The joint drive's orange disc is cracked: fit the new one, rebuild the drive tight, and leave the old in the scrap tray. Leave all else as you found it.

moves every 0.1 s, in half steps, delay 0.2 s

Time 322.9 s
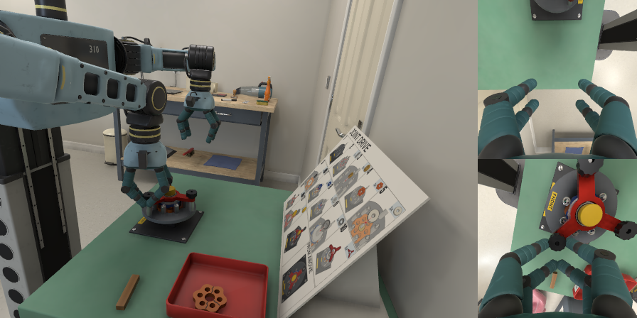C520 R460574385501600499600499507020t518482630i519518631m481506627r481494627e429502318 L478555452500600500402500520059t518538631i519462631m481462631r481538631e467504527

R481498518500664500500e507510504
R484498521500664500500t501510497i499485494m500496498e510506509
R489500524500664500500t500509497i499488495m500498499r500501499e515506512
R495500526501664498500t500507498i499492497m500502501r500498501e517508515
R501500525501664498500t500505499i499494498m500504502r500496502e519508515
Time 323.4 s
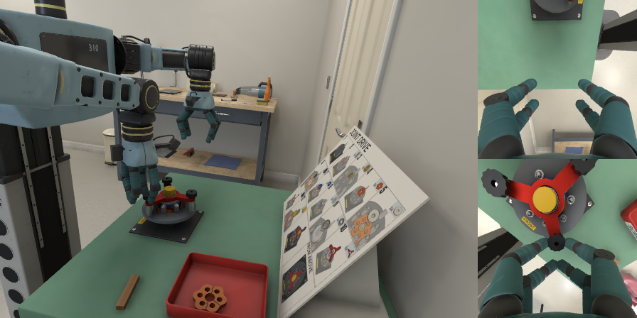C520 R455574387499600499550499414020t518481631i519517631m481506627r481494627e429504318 L478555452500600500402500520059t518538631i519462631m481462631r481538631e467504527

R508500523501664498500t501504499i499495499m500505502r500495502
R513500520500664500500t501503499i499496499m500505502r500495502
R516500517500664500500i499497499m500505501r500495501
R511500511500612500500t500501499i499498499m500501500r500499500
R500500500500518500500t499500500i500499500m500497499r500503499
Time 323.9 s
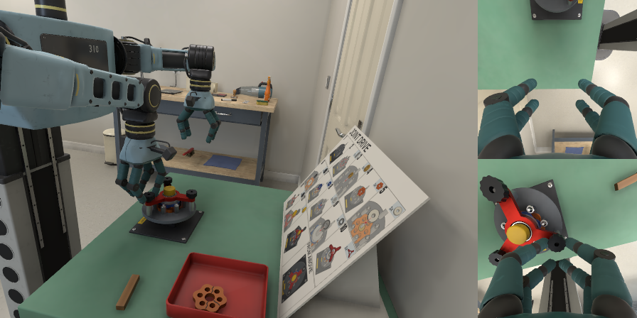C520 R455574393499600500445500416021t519481631i519518631m481511629r481489629e433505321 L478555452500600500402500520059t518538631i519462631m481462631r481538631e467504527

R490498491500426500500t500498500i500502500m500499499r500501499
R484498483500368500500t500496501i500504500m500502500r500498500e489484487
R485498479500346500500t500495500i500504500m500504500r500496500
R488500476500338500500t500497500m500507501r500493501
R495500474500336500500t500500499m500508501r500493501
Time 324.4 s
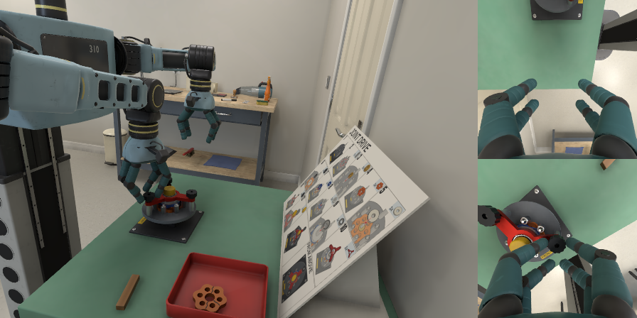C520 R456574393499600500435499424026t518479631i519520631m481511629r481488629e433506321 L478555452500600500402500520059t518538631i519462631m481462631r481538631e467504527

R499500473500336500500t500501500m500507502r500493502
R504500476500336500500m500506501r500495501
R510498478500336500500r500496501e488488491
R515498481500336500500e491488494
R521498485500336500500e497486497
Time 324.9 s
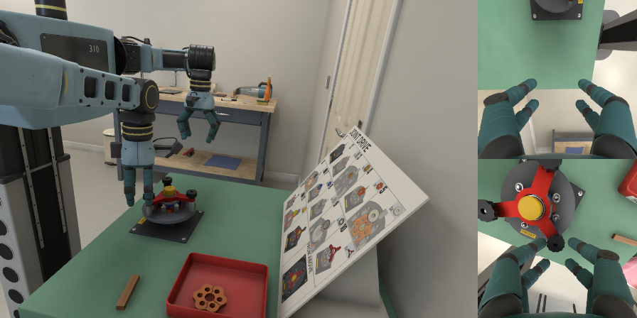C520 R455575388500600499539499408031t518477631i519523631m481520631r481480631e429504318 L478555452500600500402500520059t518538631i519462631m481462631r481538631e467504527

R521500491500336500500e501492502
R524498496500336500500e507488506
R522500502500338500500t500506500i500494500m500496500r500505500
R523498506500338500500
R515500506500390500500m500496500
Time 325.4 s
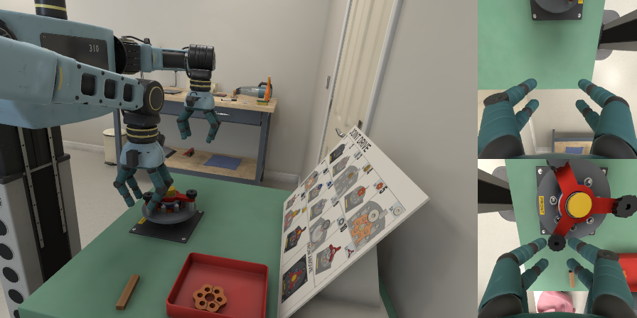C520 R459575385500600500600500495031t518477631i519523631m481523631r481478631e429502318 L478555452500600500402500520059t518538631i519462631m481462631r481538631e467504527

R500500500500484500500t500502499i500496499r500502499
R486500496500574500500t500506497i500489496m500492497r500508497
R477500494500632500500t500510496i500484493m500487495r500514495
R472498497500654500500t500511496i500482493m500486495r500514495e490502491
R470498502500662500500m500490496r500510496
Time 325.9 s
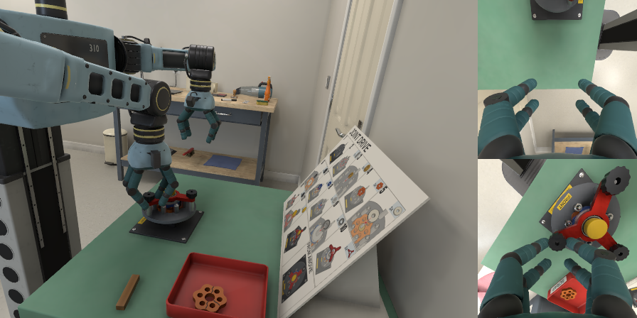C520 R462575386500600500589500545022t518481631i519519632m481518630r481483630e430502318 L478555452500600500402500520059t518538631i519462631m481462631r481538631e467504527

R473498507500664500500
R475498514500664500500
R481498518500664500500
R486498521500664500500e511506511
R491498525500664500500
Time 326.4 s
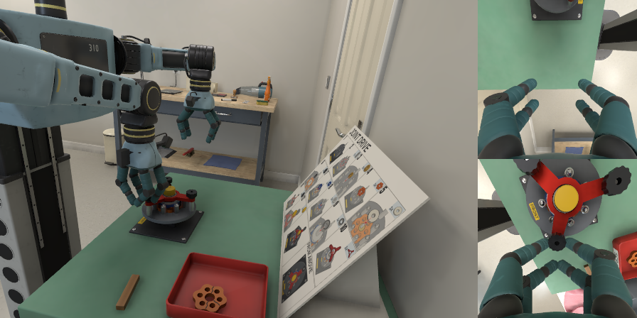C520 R457575386500600500582500443020t518482631i519518631m481507626r481494627e428503317 L478555452500600500402500520059t518538631i519462631m481462631r481538631e467504527

R495498526500664500500
R501498525500664500500
R508498523500664500500
R513498520500664500500e518510519
R518498517498664499500e518504517
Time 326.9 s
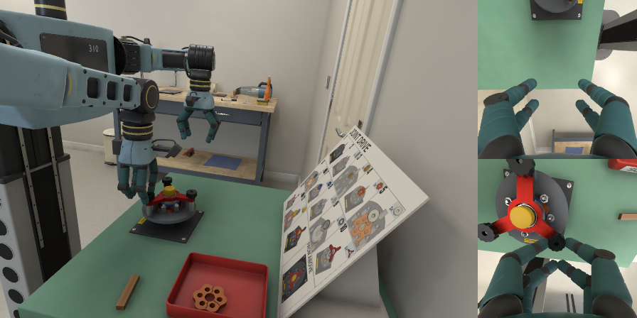C520 R454575391499600500486500401020t518481631i519517631m481507626r481494627e431505320 L478555452500600500402500520059t518538631i519462631m481462631r481538631e467504527

R517498513498638499500
R513498506499592498500
hold
R503498497501516498500
hold
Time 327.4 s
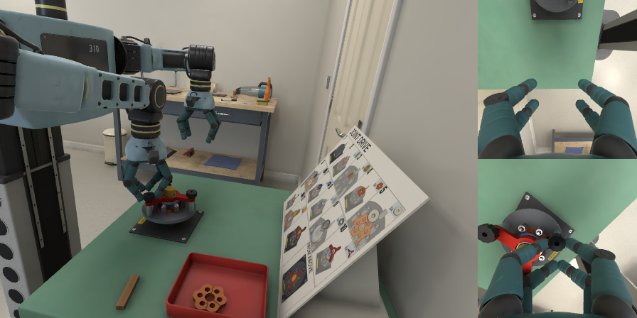C520 R457575395499600500409499458020t518482631i519518631m481507626r481494627e434507323 L478555452500600500402500520059t518538631i519462631m481462631r481538631e467504527

hold
R492498492500450500500t501508497i499488495m500498499r500502499
R487498488498400499500t500503499i500496499m500499500r500501500
R482498481498358499500t500499500i500501500m500501500r500499500
R483498477498342499500t500497500i500503500m500503500r500497500
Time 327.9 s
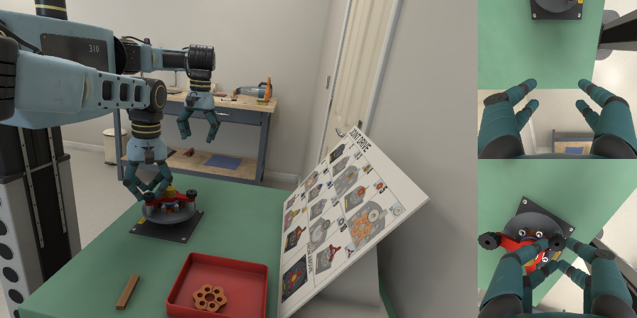C520 R457575395499600501408500461020t518482631i519518631m481507626r481494627e434507322 L478555452500600500402500520059t518538631i519462631m481462631r481538631e467504527

R486500475500336500500t500496500i500504500m500504500r500496500
R490500475500336500500e482488481
R497500474500336500500t500498500e482484483
R503498474500336500500t500500501m500507502r500492502e483482485
R508498477500336500500t500501500m500507503r500492503e487484488
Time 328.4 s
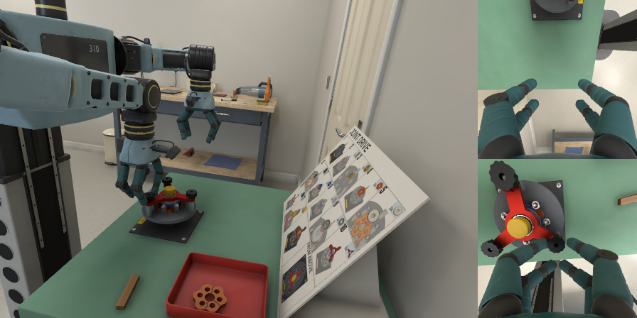C520 R455575390499600500485500401028t518478631i519522631m481511627r481491627e431505320 L478555452500600500402500520059t518538631i519462631m481462631r481538631e467504527

R512500478500336500500t500501500m500509503r500491503
R517500484500336500500m500507503r500493503
R520500489500338500500t500499500r500494502
R522498494500338500500m500503501
R525498499500336500500t500505500i500495500m500497500r500503500
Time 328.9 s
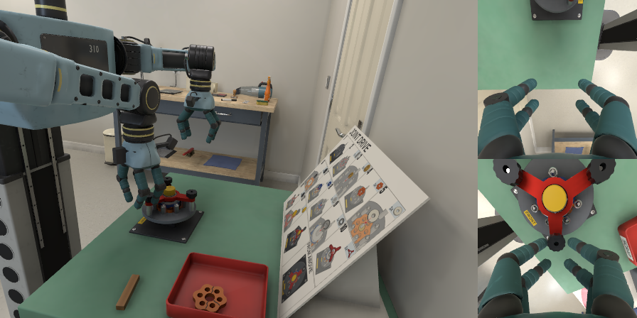C520 R457575386500600500582500443029t518478631i519523631m481519630r481481630e428503317 L478555452500600500402500520059t518538631i519462631m481462631r481538631e467504527

R524498504500336500500t500505500m500496500e513488512
R521500508500352500500i500495500
R507500504501434498500t500502499i500495498m500496499r500504499
R492500498500532500500t500506498i500488496m500490497r500510497
R481498495500610500500t500510496i500482493m500484494r500516494
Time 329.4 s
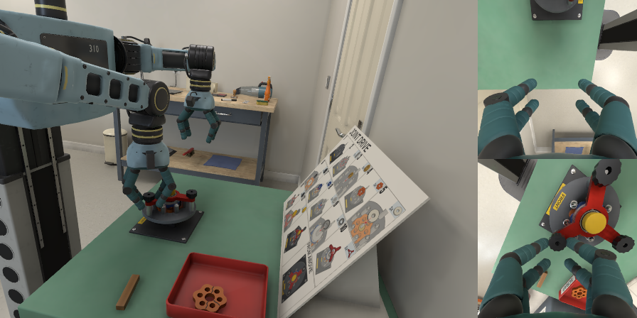C520 R462574386500600500588500547023t518481631i519520632m481518631r481482631e430501319 L478555452500600500402500520059t518538631i519462631m481462631r481538631e467504527

R474498495500648500500t500511496i500482493m500486494r500514494
R471498499498658499500t501512496i500481493m500489496r500511496e493504494
R472498505498662499500m500494498e497506497
R474498512500664500500r500506498e501506502
R477498517500664500500m500495498r500505498e504506501
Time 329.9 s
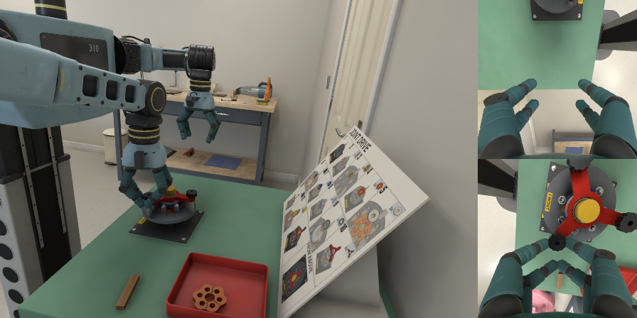C520 R459575385500600500600500495020t518482630i519518631m481506627r481494627e429502318 L478555452500600500402500520059t518538631i519462631m481462631r481538631e467504527

R482498520500664500500t500510497i500485494m500497498r500503498e509508506
R487498524500664500500t500509497i500487495m500499499r500501499e514510510
R493500525501664498500t500508498i500489496m500501500r500499500e515510514
R500498525501664498500t500507498i500490497
R506500524501664498500t500508498i500489496
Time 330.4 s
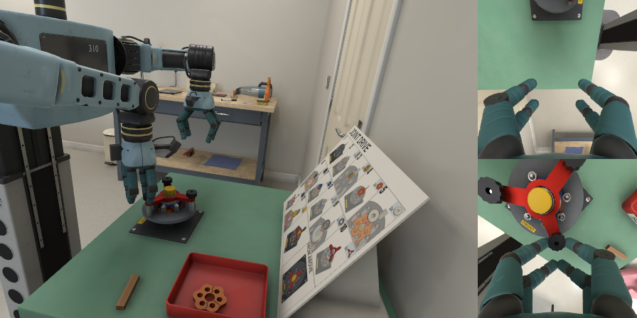C520 R455575388499600499540500409020t518481631i519517631m481507627r481494627e430504318 L478555452500600500402500520059t518538631i519462631m481462631r481538631e467504527

R510498523500664500500m500499500r500501500
R516500519500664500500t501509497
R517500515500648500500t501507498i500491497e513508512
R509500505500566500500t500502499i500497499m500499500r500501500
R498498493500470500500t500499500i500501500m500501500r500499500
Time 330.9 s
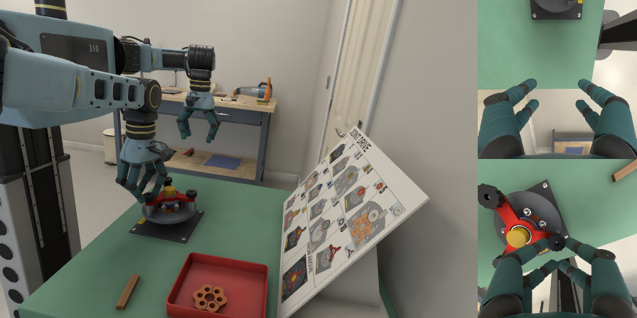C520 R455575393499600500436500423021t518481631i519518631m481508628r481493628e433506321 L478555452500600500402500520059t518538631i519462631m481462631r481538631e467504527

R488498482500392500500t500496500i500503500m500504500r500496500
R485500477501354498500t500495500i500504500m500505500r500495500
R486500475501340498500e484488483
R490500477500338500500t500499500i500502500m500506501r500493501e483486485
R496498476498336499500m500508502r500492502e487482488
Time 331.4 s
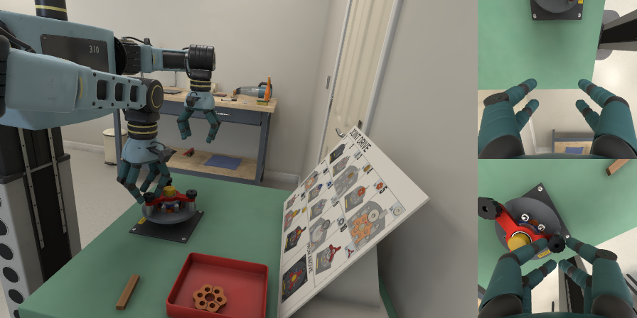C520 R456575392499600500444500417027t518478631i519521631m481510628r481490628e432506321 L478555452500600500402500520059t518538631i519462631m481462631r481538631e467504527

R502498476500336500500m500509503r500491503e486488490
R511498476500336500500m500507502r500493502e487488488
R514500477500336500500m500505502e488492491
R517500482500336500500m500503501r500497501e495492497
R520500489500336500500e500492500
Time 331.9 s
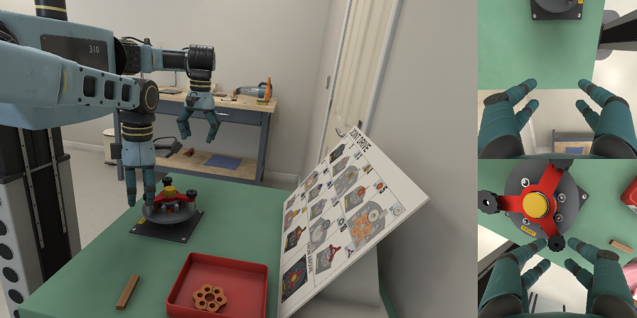C520 R455575388500600500549500413030t518477631i519523631m481520630r481480630e429503318 L478555452500600500402500520059t518538631i519462631m481462631r481538631e467504527

R522498494500336500500e503492503
R523498500500336500500t501505500i500495500m500495500r500504500e510490509
R524500504500336500500r500505500
R520498510500346500500i500495500
R514500508500386500500i500496499m500497499r500503499
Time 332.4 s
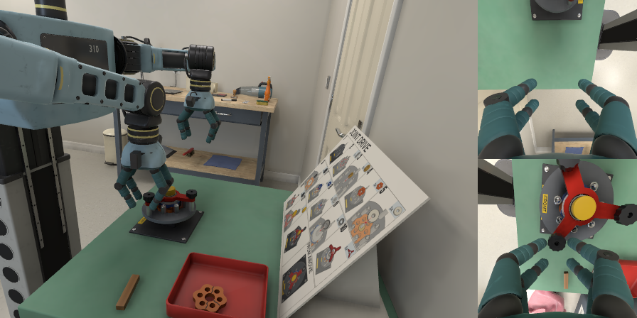C520 R460575385500600500600500506029t518477631i519522631m481522631r481478631e429502318 L478555452500600500402500520059t518538631i519462631m481462631r481538631e467504527

R507498506501434498500t500506498i500489496m500491497r500508497
Rt500510496i500483493m500485494r500514494
Ri500484494m500488495r500512495
Rt500504498i500491497m500498499r500502499
Rt499502499i500492498m500505502r500496502
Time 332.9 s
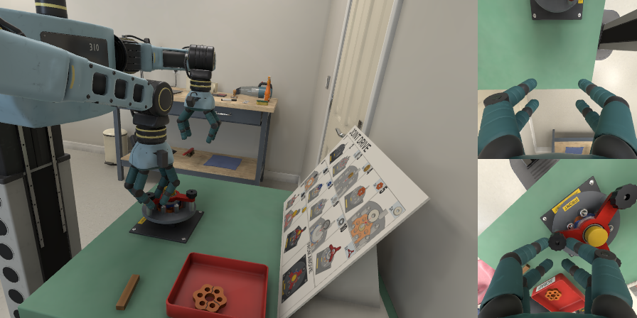C520 R463575386501600500571500570021t519482631i519519631m481511629r481488629e431501319 L478555452500600500402500520059t518538631i519462631m481462631r481538631e467504527

R492498498500526500500t499504498i500489496m500502501r500498501
R488498492500574500500t500506498i500488496m500499500r500501500
R480500490500620500500t500508498i500486495m500495498r500504498
R475498491500648500500t500509498i500484494m500494498r500506498e488504491
R472498497500658500500t500510497i500483493m500494497r500506497e490504491
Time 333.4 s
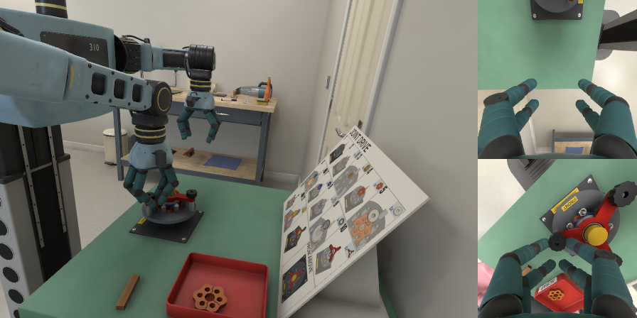C520 R462575386501600500579499562021t518482630i519519631m481509628r481490628e430501319 L478555452500600500402500520059t518538631i519462631m481462631r481538631e467504528

R473498501500662500500r500505498e493504494
R473498507500664500500e499504498
R476500512500664500500e502504499
R479498517500664500500
R484498521500664500500
